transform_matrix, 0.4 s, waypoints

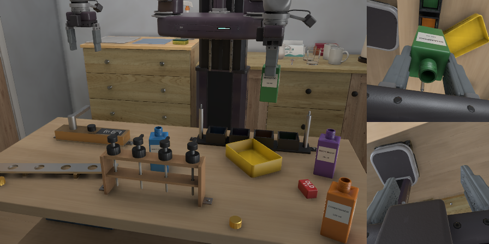R 355 -393 261, 0 0 -100, 0 -100 0, 94. L 430 273 238, -1 0 -100, 100 3 -1, 47. Base. Camera 1369 354 453, -87 -32 -38, -34 94 -2
right matrix: 1.000 0.000 -0.002 0.355 0.000 -1.000 0.002 -0.393 -0.002 -0.002 -1.000 0.261; gripper: 0.094
left matrix: -0.028 1.000 -0.010 0.430 1.000 0.028 -0.004 0.273 -0.004 -0.010 -1.000 0.238; gripper: 0.047
base: 0.000 0.000 0.000

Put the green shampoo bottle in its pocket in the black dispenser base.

right matrix: 1.000 0.000 -0.001 0.355 0.000 -1.000 0.000 -0.392 -0.001 0.000 -1.000 0.262
left matrix: -0.105 0.994 -0.009 0.426 0.994 0.105 0.001 0.339 0.001 -0.009 -1.000 0.167; gripper: 0.044
